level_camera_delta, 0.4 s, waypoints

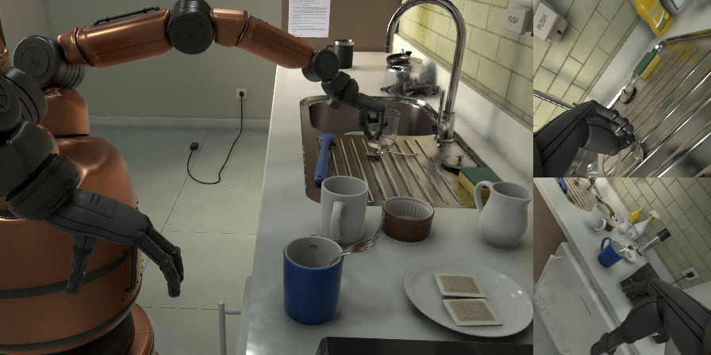R -145 303 394, 0 100 0, 99 0 17, 81, tips 13 -10 103, 18 89 104, 3 90 105, -11 90 102. L 262 389 1077, 18 98 4, -98 18 -2, 0, tips 13 -33 104, 20 -46 105, 5 -46 105, -9 -34 55. Camera 446, 0 42 91, 100 -1 0

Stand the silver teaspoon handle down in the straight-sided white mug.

R500500500 L513523531495491498502t500501501i500499501m501499500r500500500
